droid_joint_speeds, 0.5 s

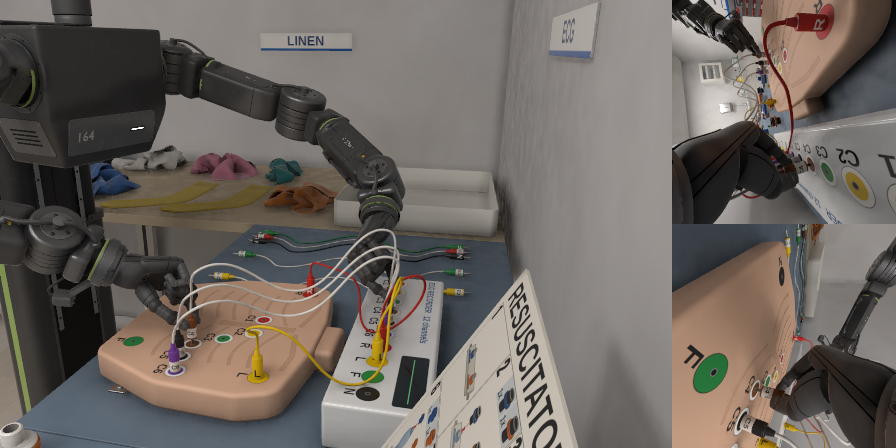R joints 39 74 -75 125 8 -18 -6, 459 -204 75, 77 -6 -64, 9 100 2, 1, tips 13 30 104, 13 49 106, 6 38 53, -8 36 48, -18 35 43. L joints 74 15 -95 50 -38 33 43, 679 -20 94, 71 -32 -63, 43 90 3, 1, tips 14 -29 104, 13 -49 105, 6 -37 54, -8 -36 48, -18 -35 43. Torso joints 730. Base. Camera 955 -721 431, -44 85 -30, 89 46 0

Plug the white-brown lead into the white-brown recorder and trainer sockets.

[-0.01, -0.01, 0.00, -0.02, -0.01, 0.02, 0.00, 1.00, 0.004, 0.021, -0.015, 0.005, -0.016, -0.017, 0.000, 0.000, 0.000, 0.000, 0.000, 0.000, 0.000, 0.000, 0.000, -0.02, -0.02, 0.01, -0.04, 0.01, 0.02, -0.03, 1.00, 0.004, -0.027, -0.018, 0.005, 0.025, -0.020, 0.000, 0.000, 0.000, 0.000, -0.002, -0.002, 0.000, 0.000, 0.000, 0.000, 0.000, 0.000, 0.000]
